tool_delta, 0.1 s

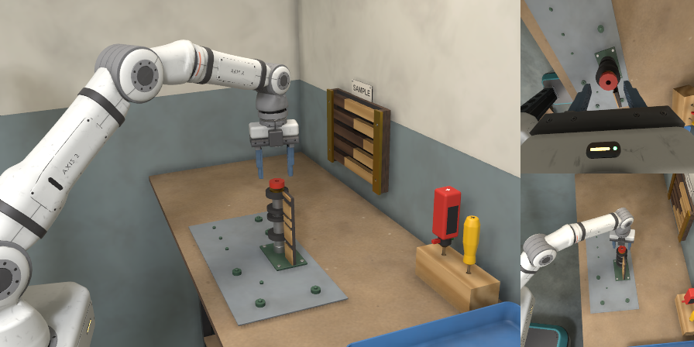R 12 474 1262, 0 100 0, 99 0 10, 60. Base. Camera 1520, -2 35 94, 100 5 0

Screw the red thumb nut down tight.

R483477462 B500500500
